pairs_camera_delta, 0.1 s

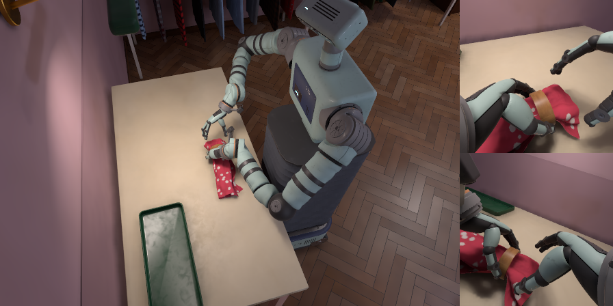R -61 -75 1359, 4 90 44, -97 14 -19, 75, tips 13 -5 105, 18 83 106, 3 84 105. L -52 -9 1364, 9 -9 99, 93 -36 -12, 58, tips 13 -5 104, 17 -76 105, 4 -75 105. Base. Camera 1133, 0 -59 -81

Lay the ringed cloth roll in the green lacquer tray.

R: position x=+0 y=+7 z=+5 grip=+5 thumb thumb_x=+0 thumb_y=-6 thumb_z=-1 index index_x=+0 index_y=+6 index_z=-1 middle middle_x=+1 middle_y=+6 middle_z=+0 | L: position x=+0 y=+0 z=+0 grip=-15 thumb thumb_x=+1 thumb_y=-26 thumb_z=-4 index index_x=+0 index_y=+17 index_z=-1 middle middle_x=+0 middle_y=+7 middle_z=+0 | base forward=+0 left=+0 turn_left=+0.0
